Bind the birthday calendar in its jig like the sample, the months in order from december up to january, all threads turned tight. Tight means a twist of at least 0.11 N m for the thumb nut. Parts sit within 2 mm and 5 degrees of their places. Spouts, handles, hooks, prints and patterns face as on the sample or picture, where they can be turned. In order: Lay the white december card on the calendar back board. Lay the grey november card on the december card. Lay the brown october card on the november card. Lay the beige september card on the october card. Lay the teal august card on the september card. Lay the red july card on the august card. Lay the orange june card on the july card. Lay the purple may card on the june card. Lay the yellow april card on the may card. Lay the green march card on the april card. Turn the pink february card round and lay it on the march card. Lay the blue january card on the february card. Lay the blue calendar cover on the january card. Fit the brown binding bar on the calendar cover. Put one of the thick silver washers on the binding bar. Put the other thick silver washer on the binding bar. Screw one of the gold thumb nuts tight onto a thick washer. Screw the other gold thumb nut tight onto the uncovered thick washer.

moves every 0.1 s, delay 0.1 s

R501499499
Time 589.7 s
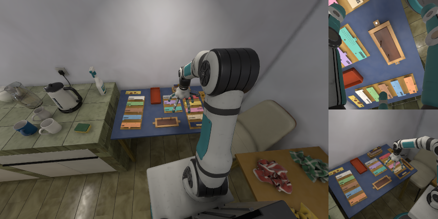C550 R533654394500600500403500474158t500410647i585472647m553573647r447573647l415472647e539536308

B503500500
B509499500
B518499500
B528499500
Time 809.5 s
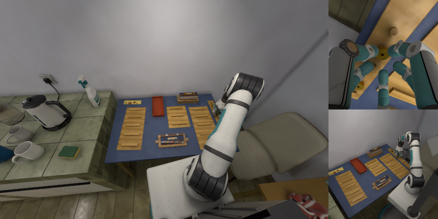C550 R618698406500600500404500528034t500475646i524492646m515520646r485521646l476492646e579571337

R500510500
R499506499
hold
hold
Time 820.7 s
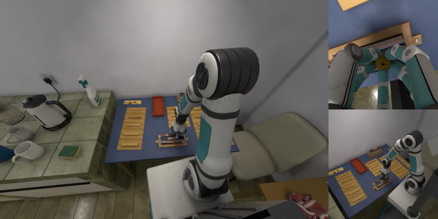C550 R528687352500600501539501408022t500480647i518494647m510515648r489515647l482494648e536534305

R500500499500459500500t500498500i502499500m501501500r499501500
R501500499500450500500i502499500m502501500r499502500l498500500
R501500499500448500500i502498500
R501499499500448500500r499501500
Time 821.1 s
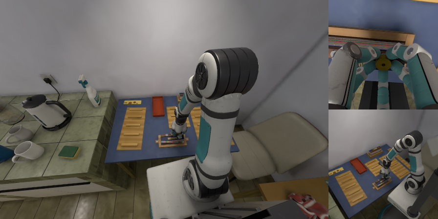C550 R528688352500600500580500439025t500479646i520494646m512517648r488516646l481494647e536534305

R501499499500449500500i501500500m501502499r499501500l498499499
R501499499501449500500m501501499
R501499500501448500500
R501499500500448500500
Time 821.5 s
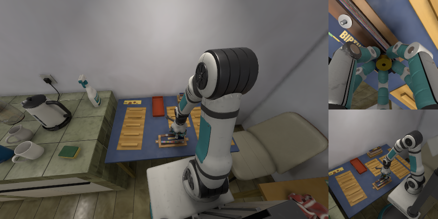C550 R528688352500600501599500512028t500478646i521493646m513518647r487518646l479493646e536534305

R501499500500449499500
R501500499500449499500
R500500499500448500500
R501499499500448500500
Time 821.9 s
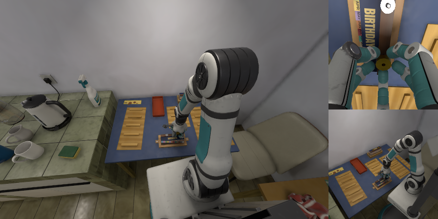C550 R528688352500600501562499578028t500478646i521493646m514518647r487518647l478493646e536534305

R501499500500449500500
R501499499500449500500
R501499499500448500500
R501499499500448500500
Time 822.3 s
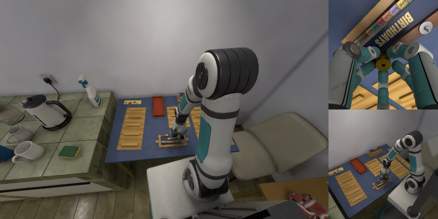C550 R528687352500600501490499599028t500478646i521493646m514518647r487518647l478493646e536534305

R501499500500449499500
R501500500501449499500
R500500499500448500500
R501499499500448500500
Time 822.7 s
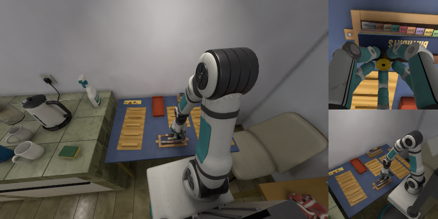C550 R528687352500600501423500564028t500478646i521493646m514518647r487518647l478493646e536534305

R501499500500449500500
R501499499500449500500
R501499499500448500500
R501499499501448500500
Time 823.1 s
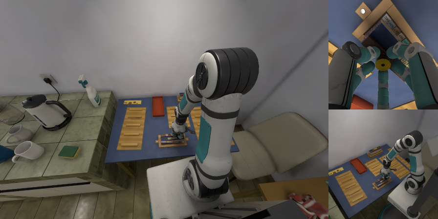C550 R528687352500600500402500482028t500478646i521493646m514518647r487518647l478493646e536534305

R500499500501448500500
R500499499500449499500
R501500499500449499500
R501500500500448500500
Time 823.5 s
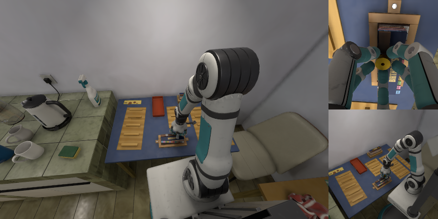C550 R528687352500600500435500424028t500478646i521493646m514518647r487518647l478493646e536534305

R501499500500452500500
R501499499500470500500
hold
hold
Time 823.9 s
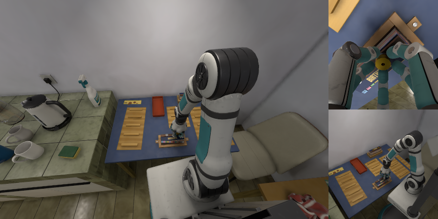C550 R528687352500600500494500400028t500478646i521493646m514518647r487518647l478493646e536534305

hold
Rt500503500i498501500m498497500r502497500l503501500
R501499500501502500500t500505500i496501500m497496500r503496500l504501500
R501499500501503500500m497496500r503496500l504502500
R501499499500503500500i496501500m496496500r503496500l505502500
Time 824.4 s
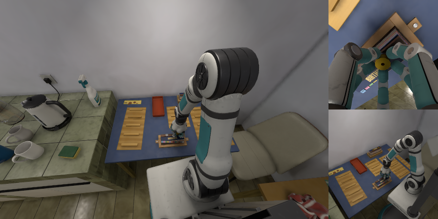C550 R528687352500600501493501400022t500481647i519494646m512516647r489515647l481494647e536534305

R501500499500503500500t500499500i500499500m498497500r500500499l501500500
R501500499500506500500t500504498i496501498m497496497r503496497l505501497
R501500499500523501500t500508496i492503495m494493494r506492495l509503495
R501500499500542501500l509503495
